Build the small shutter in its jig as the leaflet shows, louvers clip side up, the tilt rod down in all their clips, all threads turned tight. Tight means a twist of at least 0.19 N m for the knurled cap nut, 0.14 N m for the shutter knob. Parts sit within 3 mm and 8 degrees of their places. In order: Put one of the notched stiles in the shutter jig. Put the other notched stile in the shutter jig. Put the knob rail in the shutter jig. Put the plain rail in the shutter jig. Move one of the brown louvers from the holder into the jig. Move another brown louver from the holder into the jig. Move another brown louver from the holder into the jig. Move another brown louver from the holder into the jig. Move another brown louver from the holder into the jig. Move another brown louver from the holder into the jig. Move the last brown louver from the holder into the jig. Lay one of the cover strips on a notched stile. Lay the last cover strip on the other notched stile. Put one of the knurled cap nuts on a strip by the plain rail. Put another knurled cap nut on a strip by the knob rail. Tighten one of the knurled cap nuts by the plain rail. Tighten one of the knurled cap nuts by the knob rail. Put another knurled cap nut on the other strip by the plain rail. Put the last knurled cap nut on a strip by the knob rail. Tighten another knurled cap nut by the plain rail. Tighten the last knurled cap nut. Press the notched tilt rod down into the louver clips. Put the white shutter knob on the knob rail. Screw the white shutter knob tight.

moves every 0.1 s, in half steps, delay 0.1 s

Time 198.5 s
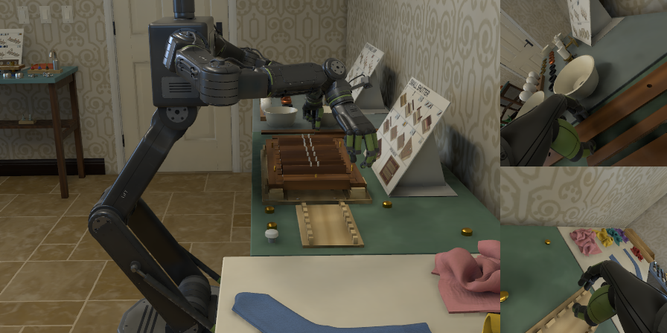C518 R561609606500600500549500413031t515524624i524570625m506570625r490540567l479539559e479558594 L562644833501600501496501400041t514483624i523427625m506427625r490460566l479461560e494580840

Lt501495500i500502500m500505500
Lt501494499i500502499m500502499
Lt501485497i500506498m500505497r500500497l500500498
Lt502476494i499510497m500509496
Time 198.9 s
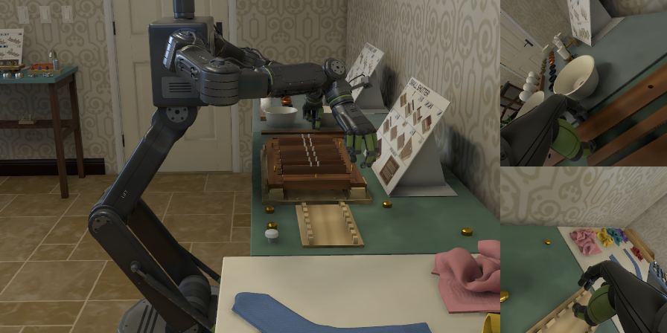C518 R561609606500600500549500413031t515524624i524570625m506570625r490540567l479539559e479558594 L562644833501600501496501400037t515482624i524430625m506431625r490460566l478461559e494580840

Lt502475494i499510498m500510497r500500497l501500497
Li499511498r500500497
L497494503m499511497r500500497l501499498
R498496501500502500500 L497488503r500500497l501499498
